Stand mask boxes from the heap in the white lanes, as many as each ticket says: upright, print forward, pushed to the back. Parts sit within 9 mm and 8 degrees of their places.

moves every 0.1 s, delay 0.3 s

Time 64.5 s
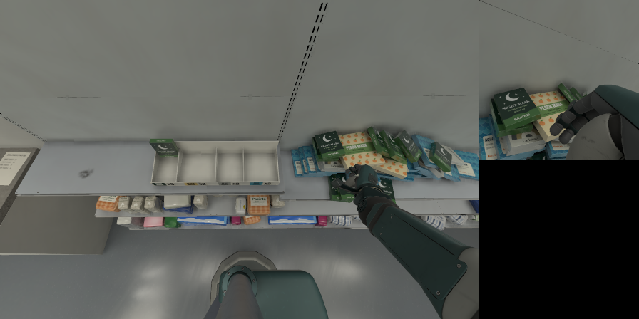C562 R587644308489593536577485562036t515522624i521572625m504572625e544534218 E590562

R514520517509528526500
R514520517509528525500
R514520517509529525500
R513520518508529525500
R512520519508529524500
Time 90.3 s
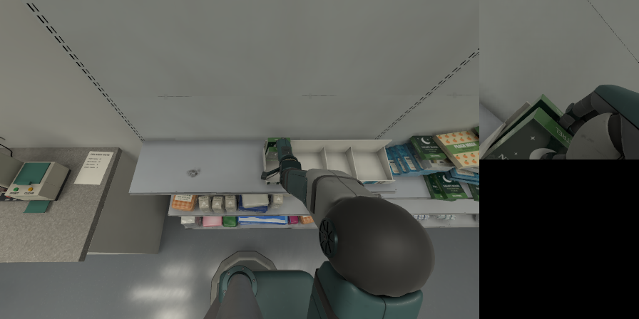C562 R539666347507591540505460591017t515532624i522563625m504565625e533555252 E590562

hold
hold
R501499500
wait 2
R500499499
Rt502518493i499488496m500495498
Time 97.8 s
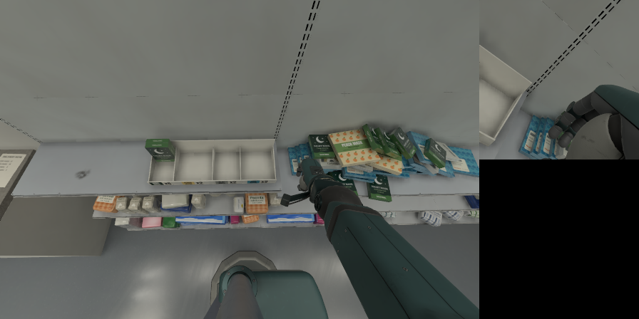C562 R545634301502600507518492598025t515527624i522567625m504567625e525528201 E590562

B576500498
B577500498
B576500499
B576500499
B575500499
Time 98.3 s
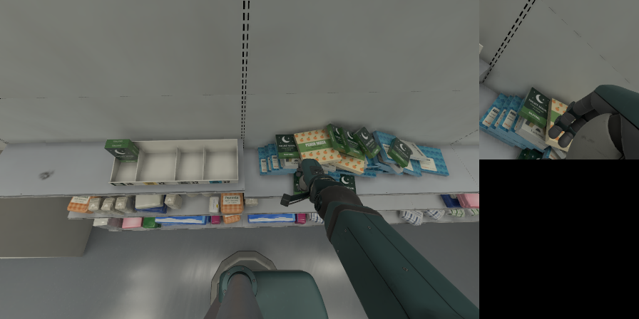C562 R545634301502600507518492598025t515527624i522567625m504567625e529528201 E590562

B575500499
B573499499
B572499498
B571500500
B570500501
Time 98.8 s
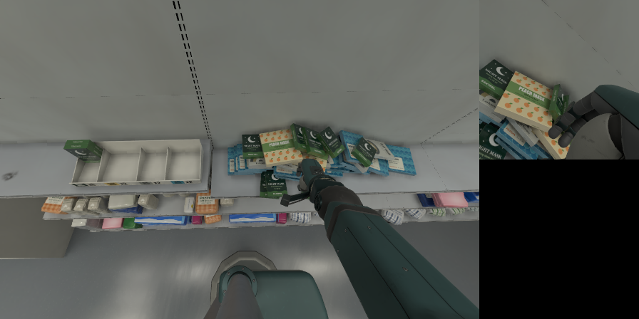C562 R545634301502600507518492598025t515527624i522567625m504567625e529528201 E590562

B568500499
B566500499
B564500499
B562500499
B560500499
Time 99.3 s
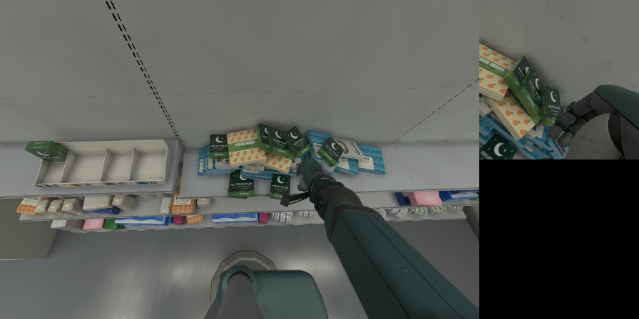C562 R545634301502600507518492598025t515527624i522567625m504567625e529528201 E590562

B557500499
B555500499
B553500499
B550500499
B547500499
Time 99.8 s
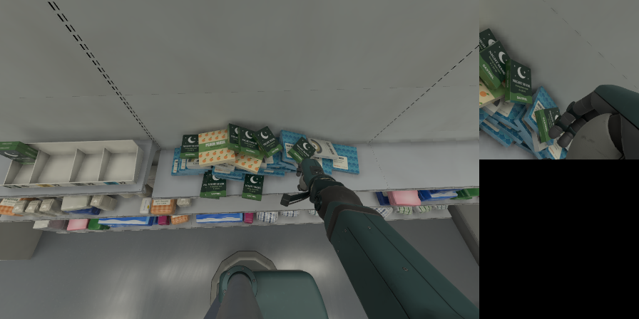C562 R545634301502600507518492598025t515527624i522567625m504567625e526528201 E590562

B543500499
B541500500
B537500500
B534500499
B530500499
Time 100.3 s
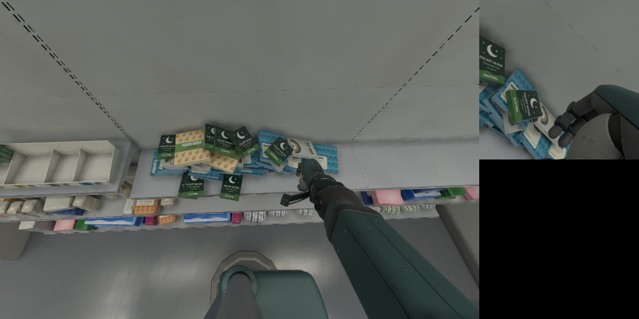C562 R545634301502600507518492598025t515527624i522567625m504567625e527528201 E590562

B527500500
B524500500
B520500500
B516500500
B512500500
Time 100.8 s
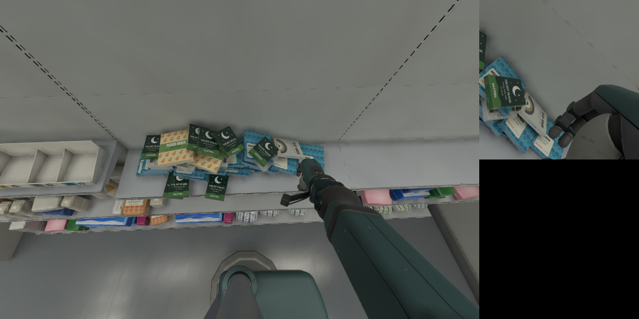C562 R545634301502600507518492598025t515527624i522567625m504567625e528528201 E590562

B508500500
B505500500
B504500503
B511500513
B523500528
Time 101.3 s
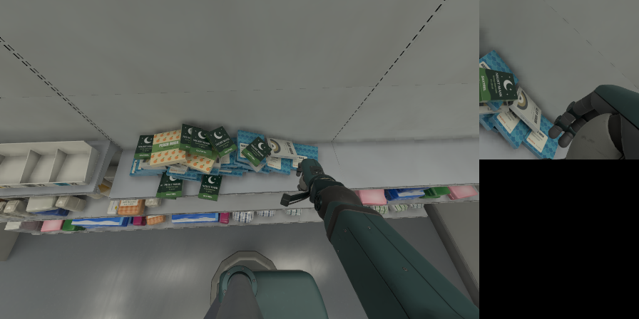C562 R545634301502600507518492598025t515527624i522567625m504567625e529528201 E590562

R502500500 B537501544
B547502557
B554503565
B557503568
R498500501 B557503567
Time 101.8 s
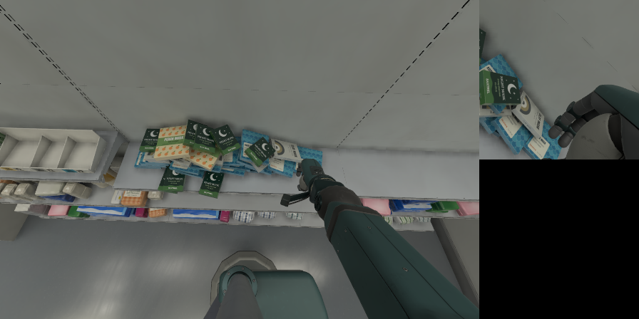C562 R545634301502600508518492598025t515527624i522567625m504567625e529528201 E590562

B553503563
B546502554
R499500500 B535502541
R498500500 B521501526
B508500509
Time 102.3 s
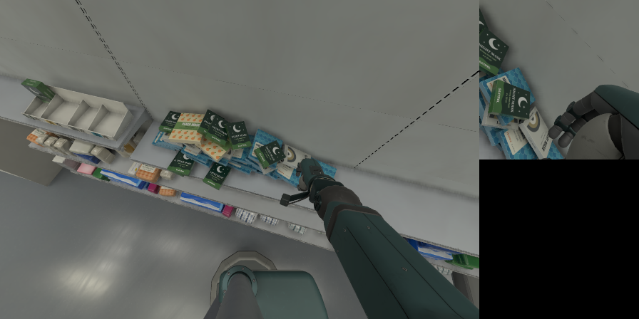C562 R544634301501600507518492598025t515527624i522567625m504567625e528528201 E590562

R498500499
hold
hold
hold
hold
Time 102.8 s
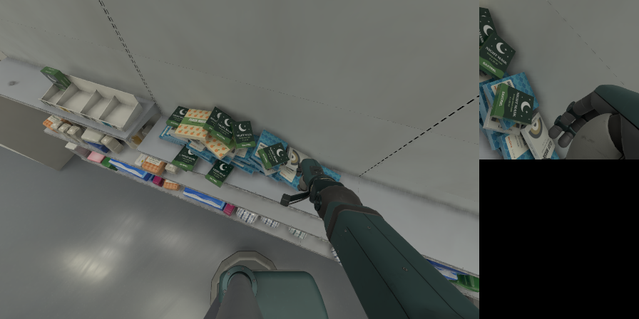C562 R545634301502600507518492598025t515527624i522567625m504567625e530528201 E590562

hold
R483501502504496499500
R467502505509492499500
R456502507512489499500
R450503508513488499500
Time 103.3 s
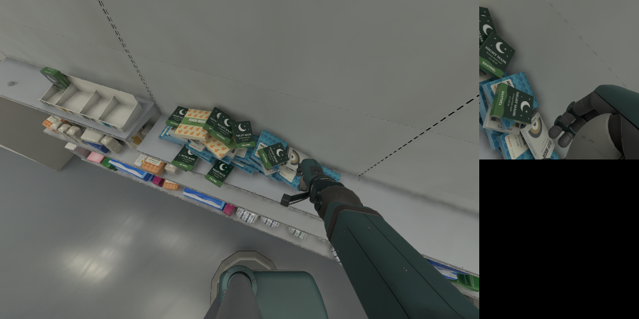C562 R542634302502600510516490598025t515527624i522567625m504567625e529528201 E590562

R453503507512489500500
R462503506510491501500
R477502503506495501500
R490501501
hold
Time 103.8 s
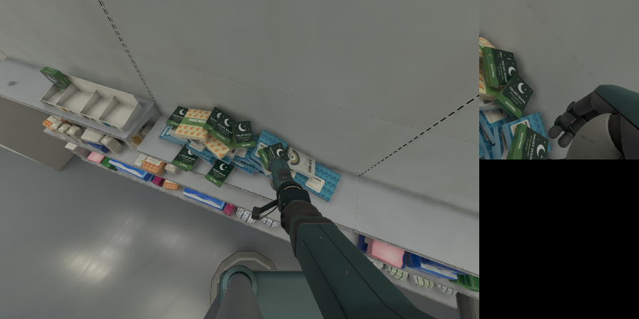C562 R522635306500596529498471596025t515527624i522567625m504567625e527528203 E590562

hold
R493490496501493492500t500494500i500505500m500505500
R486480491501485484500
R481472486501479479500
R479469485501476476500
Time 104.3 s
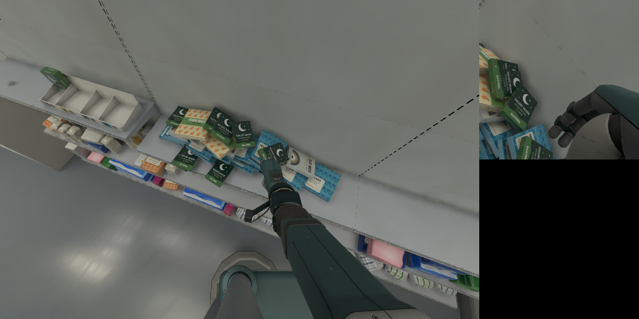C562 R517634306501594533490467594028t515526624i522568625m504568625e526528203 E590562

R478470486501474474500
R480474490502473473500
R488486498503474472500
R497499506503476471500
R502510514504477471500
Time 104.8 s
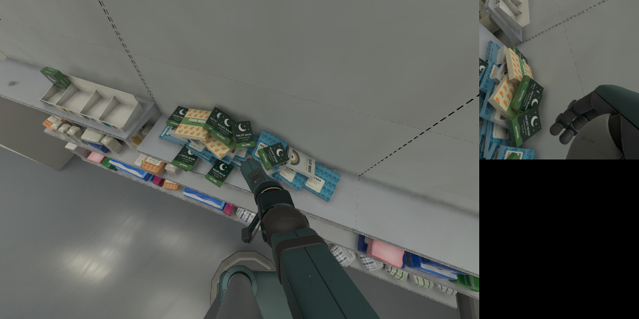C562 R508619300527586542439482577036t515521624i522572625m504572625e527527186 E590562

R504517518504477470500
R504520518504477470500
R503520517504476470500
R502520516504476470500
R501521518505476471500
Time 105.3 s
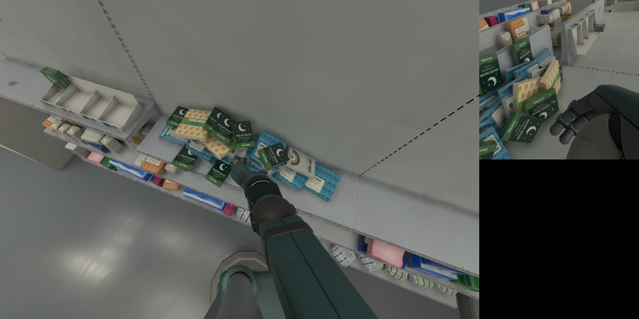C562 R509623307546561564412521542036t515521624i522572625m504572625e525527196 E590562

R499525521505476471500
R497531524504476472500
R494540529503479476500
R492547534503483480500
R491550536503485483500
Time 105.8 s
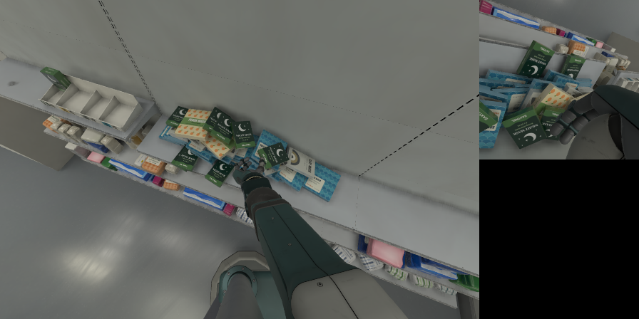C562 R509633318539534586422562510036t515521624i522572625m504572625e522530210 E590562

R492551536502486484500
R496550535502488485500
R500549535502489486500
R504547535502490486500
R505544534501491487500
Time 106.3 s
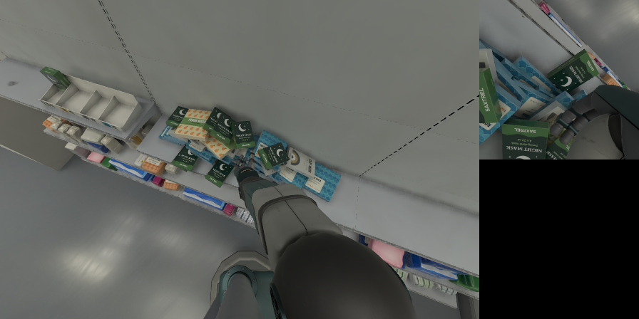C562 R504659337520519596448585494036t515521624i522572625m504572625e516545240 E590562

R503536529501493490500
R501528523501495494500
R500515513
hold
R500499500500500500500
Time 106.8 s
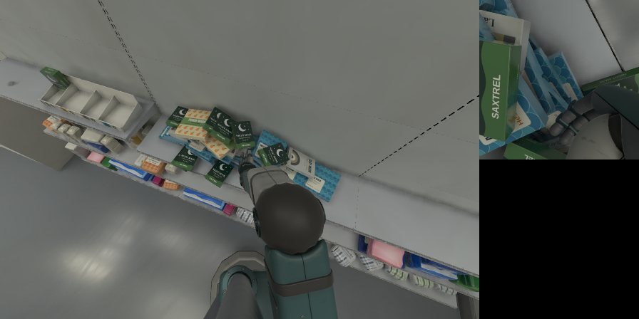C562 R505682355507513599470595489036t515521624i522572625m504572625e514569261 E590562

hold
R500499501
R499496508
R497492516
R496491519
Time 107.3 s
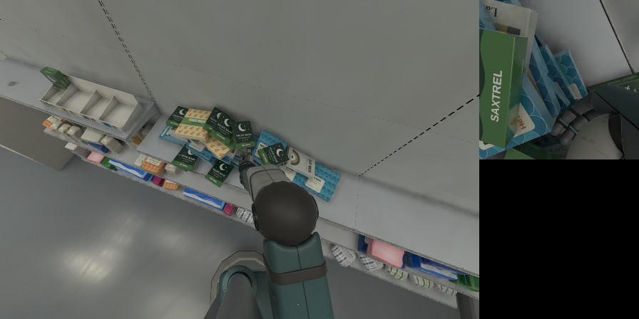C562 R505684357506513599472595489036t515521624i522572625m504572625e514573264 E590562

R496493518
R498496511
hold
hold
hold
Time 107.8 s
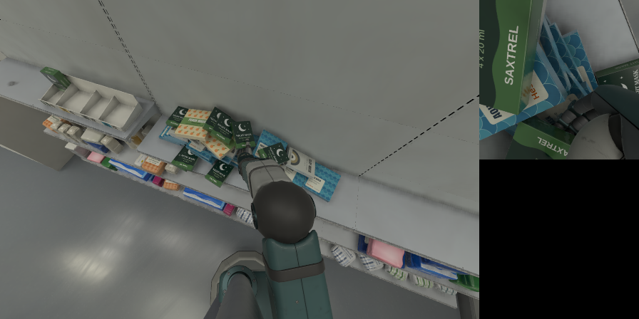C562 R504681365506513599472595489036t515521624i522572625m504572625e514575264 E590562

Rt500504500i499496500m500496500
hold
Ri500496500m500496500
Rt500503500i500496500m500496500
Ri500496500m500496500
Rt500503500i500496500m500496500
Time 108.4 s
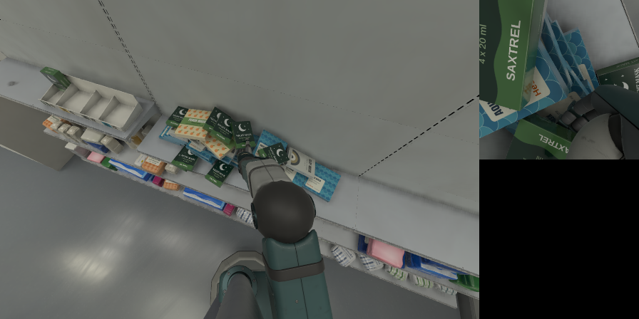C562 R504681366506513599472595489030t515524624i521569625m504569625e514575264 E590562

Ri500495500m500496500
Rt500503500i500495500m500496500
Rt500498501i500501500m500496501
Rm500498500
Rt501509498i500493498m500499499
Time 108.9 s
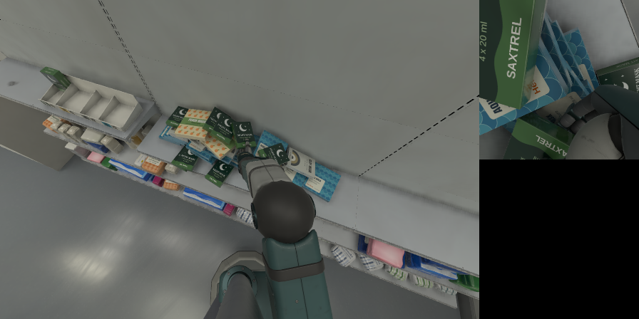C562 R504681366506513599472595489021t515527624i521564626m504563625e514575264 E590562

Rt502520494i499486496m500496497
R500497498t502526491i499482494m501492496
R503485492t502524492
R505470485499501501500t502524492i499482494m500492497
R501457480498503503500i499483494
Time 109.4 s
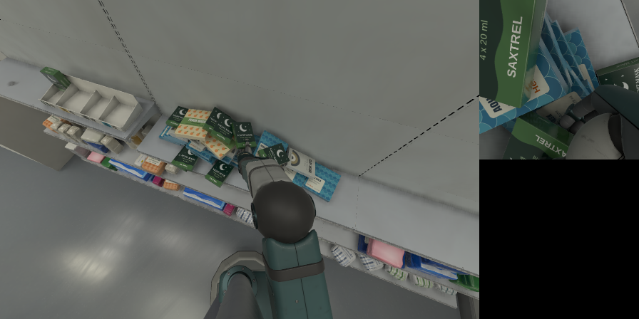C562 R504681366506513599472595489017t515529624i521562625m504561625e514575264 E590562

R496449477496505507500i499484494
R494453478491513514500
R495461481486522520500
R496469485484526522500
R496473487485528521500
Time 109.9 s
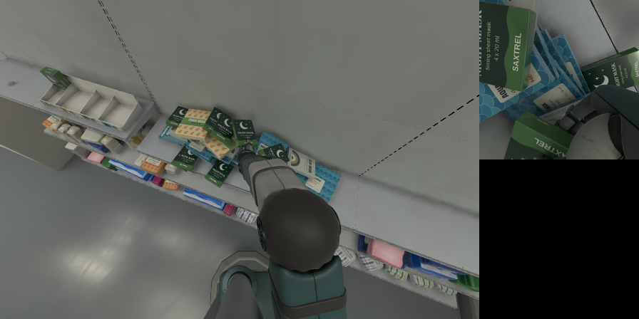C562 R504664358510517598466593487016t514529624i520560625m504560624e515559255 E590562

R497477489485529520500
R497480491485531518500
R497484492485532517500
R498486493486532516500
R499487494486532514500
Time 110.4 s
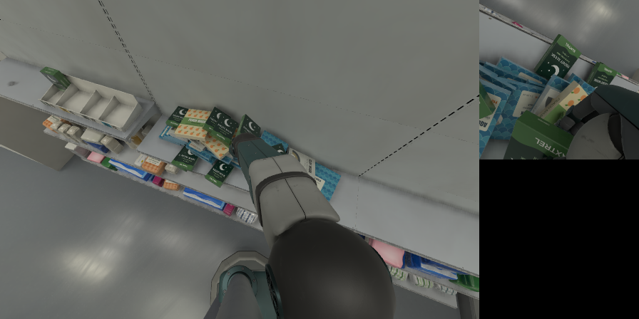C562 R503648348542554573426567493016t514529624i520560625m504560624e516547243 E590562

R499488494486533512500
R500489494487534511500
R501489495488535510500
R501490494488535509500
R501491493488535507500
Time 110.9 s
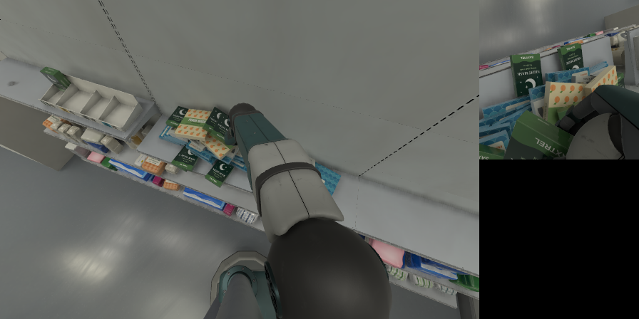C562 R503642342554581524416548528016t514529624i520560625m504560624e515550246 E590562

R501491492488536506500
R502492491489536505500
R503494489489536503500
R503495488489536502500
R502495489490535501500
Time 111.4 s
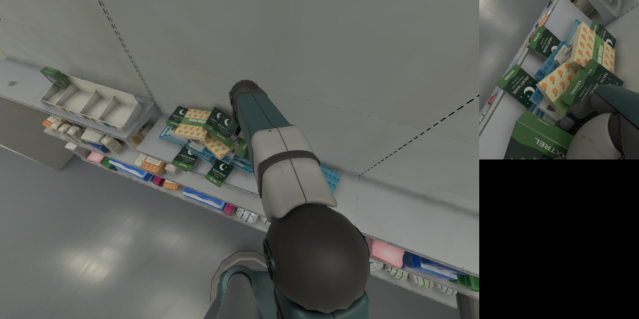C562 R503637336540587472442548566016t514529624i520560625m504560624e516554250 E590562

R502496489492530500500
R501498493495518500500
hold
hold
hold
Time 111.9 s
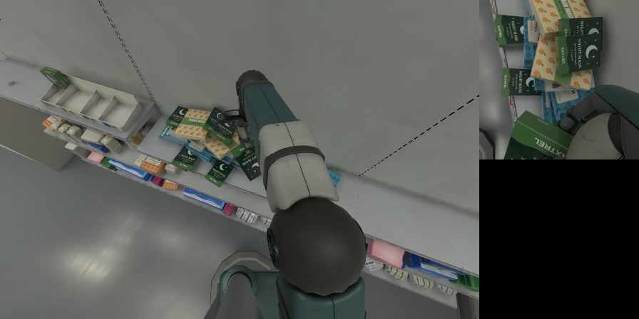C562 R503634329510580441487560579016t514529624i520560625m504560624e518555252 E590562

R500499499500500500500 B496500496
R501499499t504525491m501494498 B486500484
B473501468
B460502452
R498500500 B449503442
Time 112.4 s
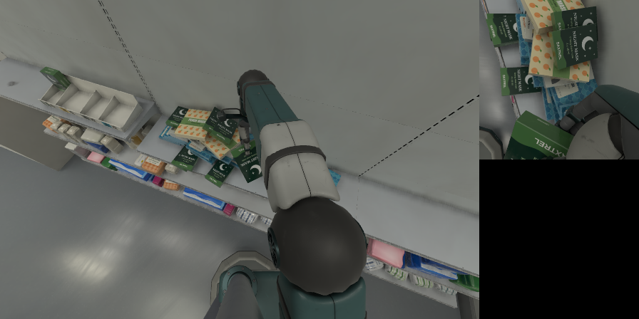C562 R502634329508580440489560579016t514529624i520560625m504560624e517556252 E590562

B442503435
R500500500 B440504433
B442504434
B447503441
B457502453
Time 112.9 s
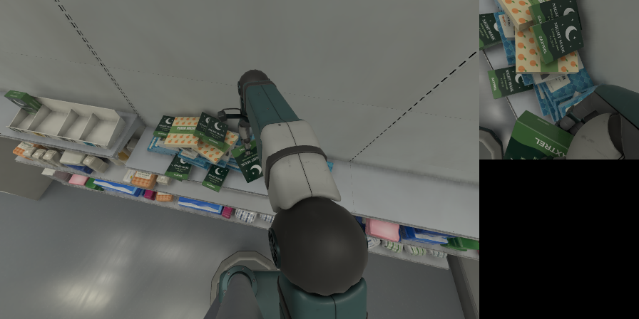C562 R503634329508580440489560579016t514529624i520560625m504560625e516556252 E590562

B469501466
R501499500 B483501481
hold
R501500499 B498501501
B494501502
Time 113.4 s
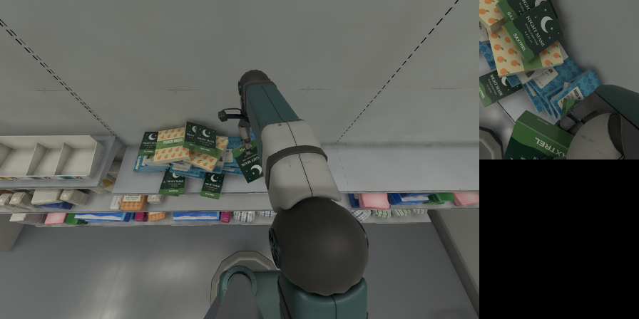C562 R503634329509580440489560579016t514529624i520560625m504560625e519555252 E590562

B489501501
R497499500 B485501501
B482500502
B479500502
B475500502
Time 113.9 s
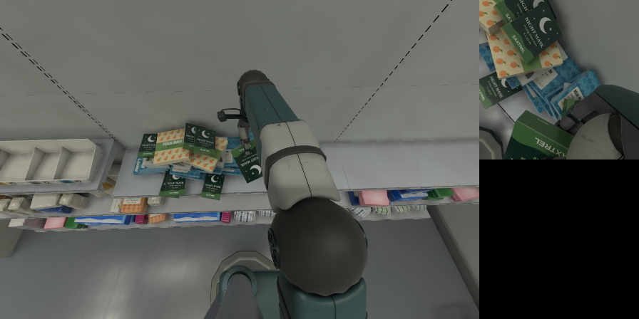C562 R503634329509580440489560579016t514529624i520560625m504560625e517555252 E590562

B471500501
B468500502
B465500502
B462500502
B458500502
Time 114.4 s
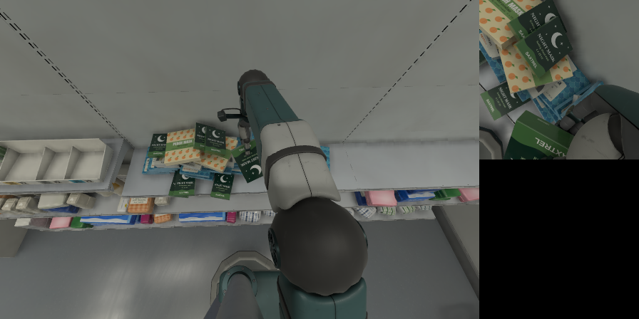C562 R503634329508580440489560579016t514529624i520560625m504560625e517556252 E590562

B455500502
B452500501
B450500501
B447500501
B445500501
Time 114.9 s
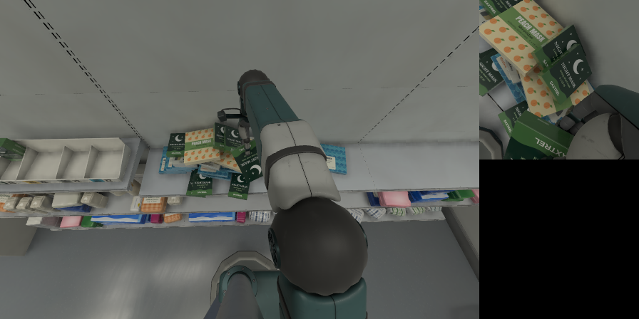C562 R503634329508580440489560579016t514529624i520560625m504560625e517556252 E590562

B442500502
B440500502
B437500502
B435500501
B433500501
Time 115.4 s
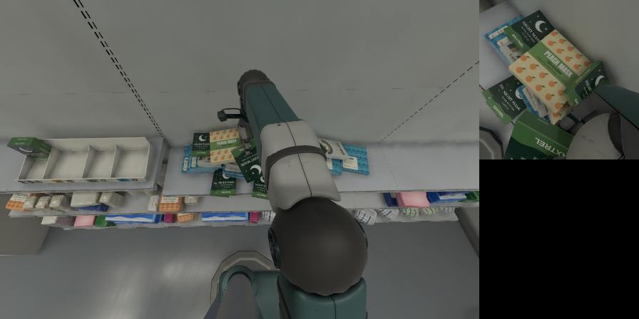C562 R503634329508580440489560579016t514529624i520560625m504560625e514556252 E590562

B432500502
B430500502
B429500502
B428500502
B426500502
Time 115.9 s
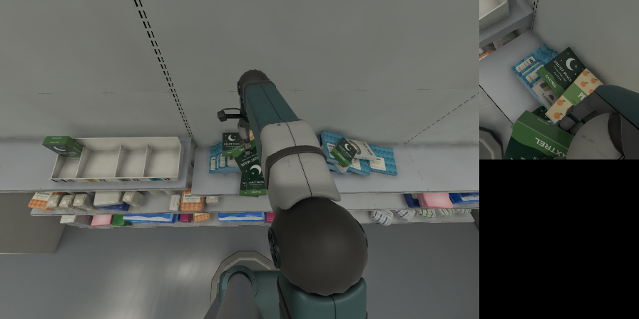C562 R503634329508580440489560579016t514529624i520560625m504560625e514556252 E590562

B425500502
B425500502
Rt505525491i500483493m500494498 B425500502
B424500501
B424500501
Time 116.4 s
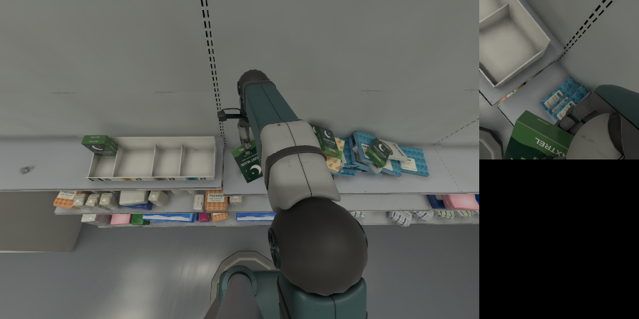C562 R503634329508580440489560579016t514529624i520560625m504560625e514556252 E590562

B424500502
B424500502
B425500502
B424500502
B426500502
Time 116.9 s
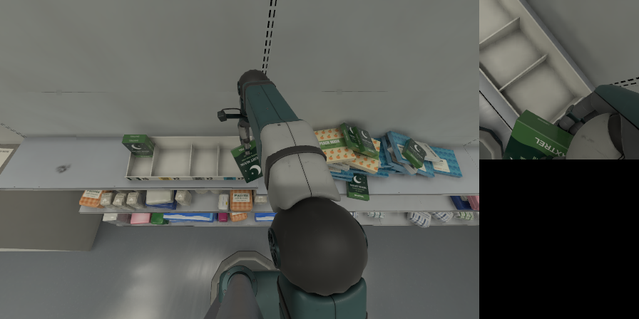C562 R503634329508580440489560579016t515529624i521560625m504560625e514555252 E590562

B426500502
B428500502
B429500502
B430500502
B432500501
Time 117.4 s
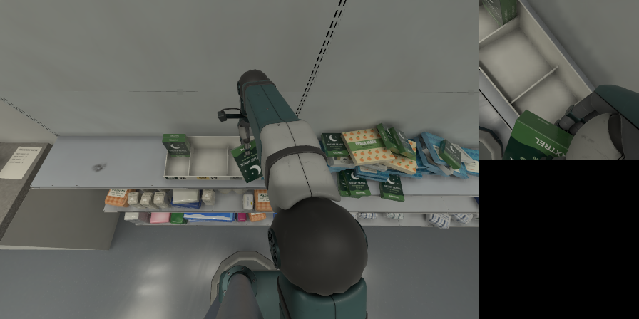C562 R503634329509580440489560579016t515529624i521560625m504560625e518555252 E590562

B434500501
B436500502
B437500502
B440500501
B441500501
